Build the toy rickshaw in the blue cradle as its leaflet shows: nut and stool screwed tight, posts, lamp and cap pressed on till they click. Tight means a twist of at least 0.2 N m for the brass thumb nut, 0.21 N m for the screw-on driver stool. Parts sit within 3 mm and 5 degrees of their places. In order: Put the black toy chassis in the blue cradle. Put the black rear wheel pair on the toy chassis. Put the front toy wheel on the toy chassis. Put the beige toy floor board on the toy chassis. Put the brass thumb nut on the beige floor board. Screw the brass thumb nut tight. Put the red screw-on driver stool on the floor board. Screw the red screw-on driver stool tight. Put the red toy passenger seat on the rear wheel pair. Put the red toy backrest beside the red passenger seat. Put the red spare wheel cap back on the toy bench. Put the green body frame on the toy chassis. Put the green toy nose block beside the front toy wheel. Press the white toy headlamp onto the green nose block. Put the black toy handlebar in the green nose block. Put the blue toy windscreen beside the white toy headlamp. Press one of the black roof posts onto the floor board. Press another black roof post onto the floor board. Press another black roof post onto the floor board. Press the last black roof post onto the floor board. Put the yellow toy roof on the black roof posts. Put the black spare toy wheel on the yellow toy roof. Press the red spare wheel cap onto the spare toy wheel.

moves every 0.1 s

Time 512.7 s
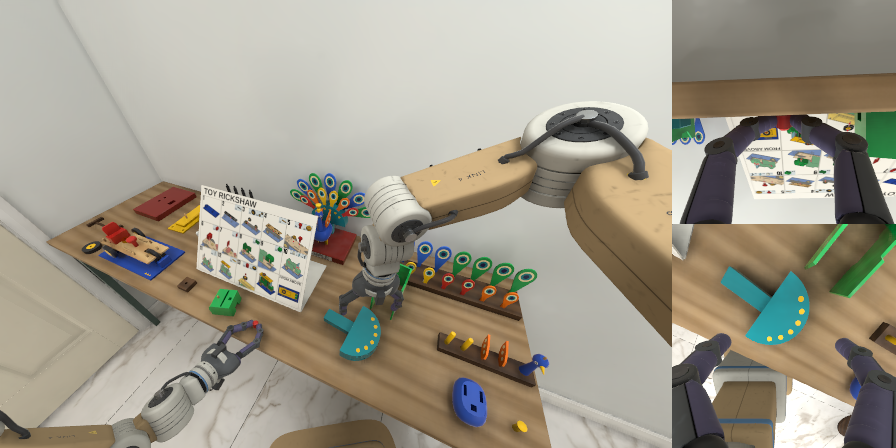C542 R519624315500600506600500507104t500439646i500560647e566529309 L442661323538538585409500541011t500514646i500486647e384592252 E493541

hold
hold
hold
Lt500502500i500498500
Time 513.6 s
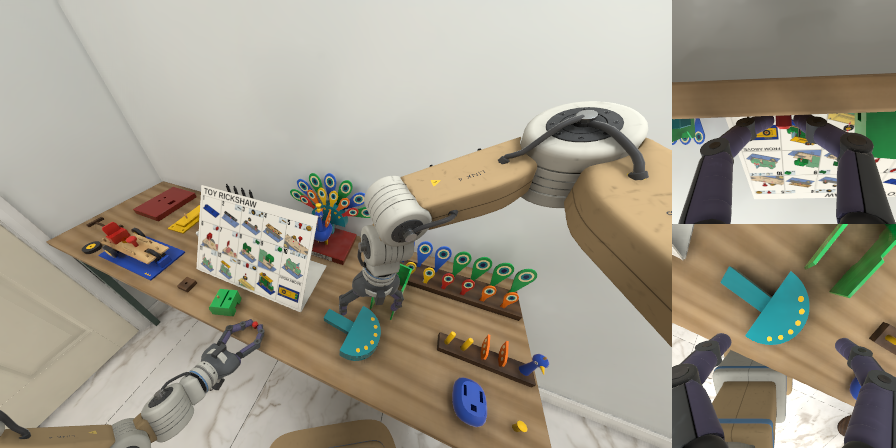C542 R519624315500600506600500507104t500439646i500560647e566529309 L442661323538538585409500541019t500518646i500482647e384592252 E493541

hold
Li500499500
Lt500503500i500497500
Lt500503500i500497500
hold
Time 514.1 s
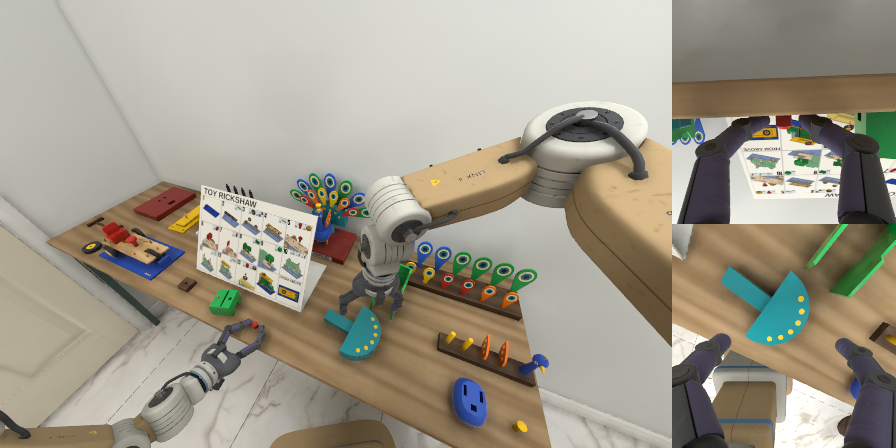C542 R519624315500600506600500507104t500439646i500560647e566529309 L442661323538538585409500541029t500523646i500478647e384592252 E493541

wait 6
L501499500
hold
hold
hold
L501496499
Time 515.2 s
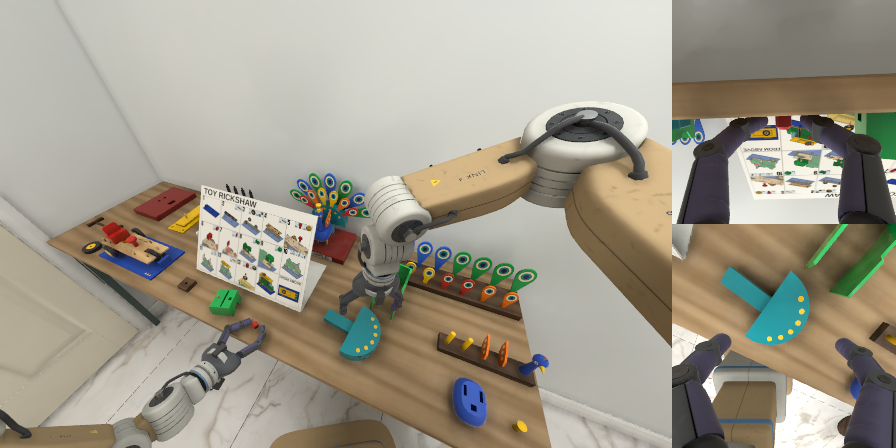C542 R519624315500600506600500507104t500439646i500560647e566529309 L442661323538538585409500541031t500524646i500476647e384592252 E493541

L501493499
L501487500
L501483500
L501478500496500502500
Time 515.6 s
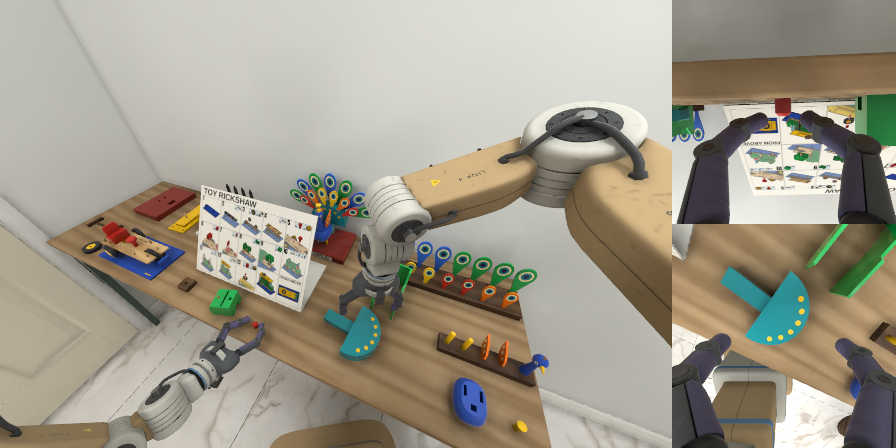C542 R519624315500600506600500507104t500439646i500560647e566529309 L442657323538538585409500541031t500524646i500476647e381589252 E493541

L501475500491500504500
L502471500485500506500
L503468500480500508500t500502500i500498500
L505468499479503511500e485447525
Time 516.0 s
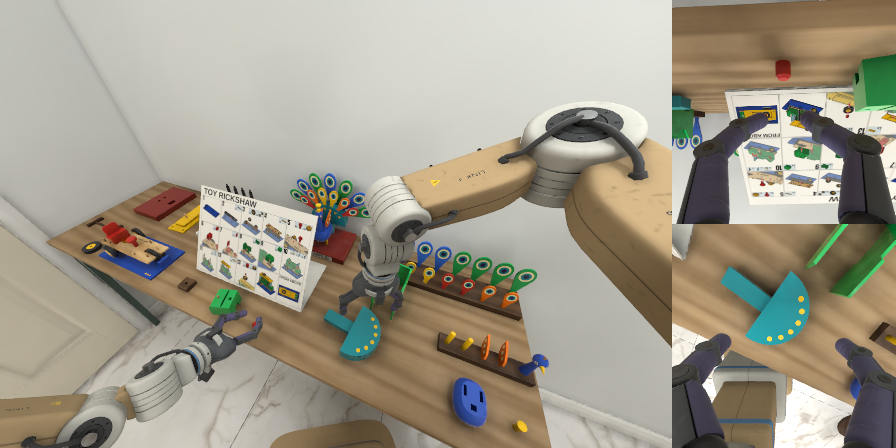C542 R519624315500600506600500507104t500439646i500560647e566529309 L442647323534556576408501540032t500525646i500476647e373576256 E493541

L504468498480505513500t500502500i500498500e495442534
L503467498482508516500t500506500i500494500
L501467497483512519500t500502500i500498500
L501465497483516521500t500509500i500490500
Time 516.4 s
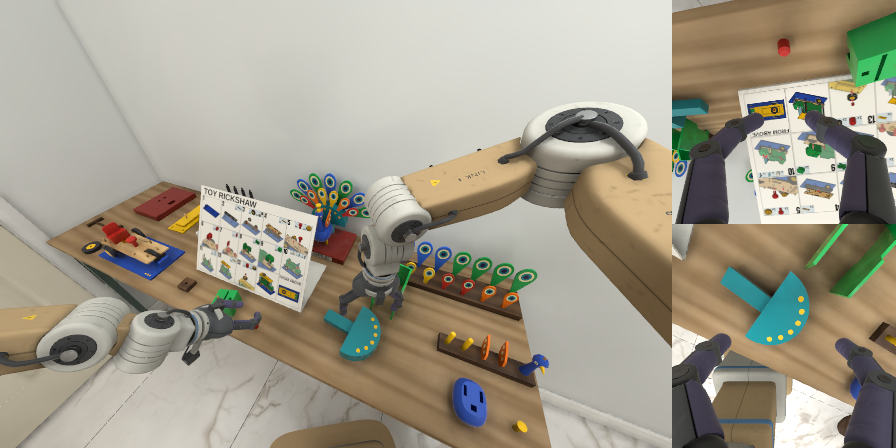C542 R519625315500600506600500507104t500439646i500560647e566529309 L444635321527578557415493551041t500529646i500472647e374555269 E493541

L500464497482518522500t500504500i500496500
L502463496482519521500t500510500i500489500
L503462493483519518500t500503500i500497500
L506461484485519515500t500507500i500493500e531454515
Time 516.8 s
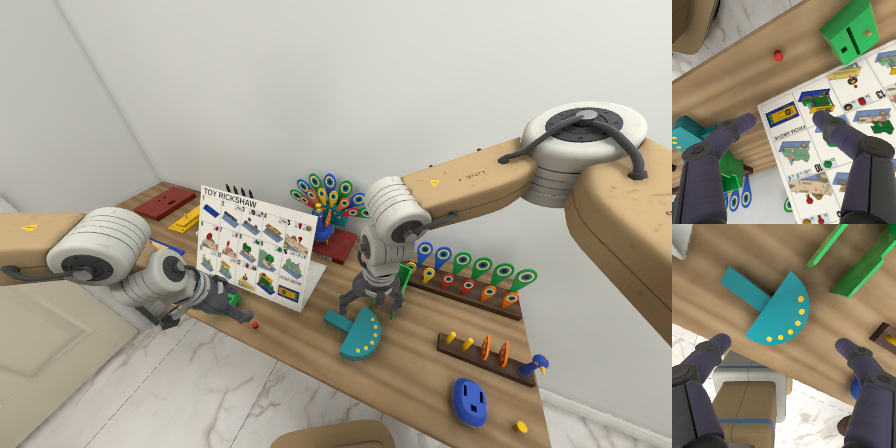C542 R519625315500600506600500507104t500439646i500560647e566529309 L443621319515593532435485574057t500537646i500464647e386534281 E493541

L510459476488519513500e525456508
L512456469490520510500
L514456465491520508500
L514456463491520507500e519457492
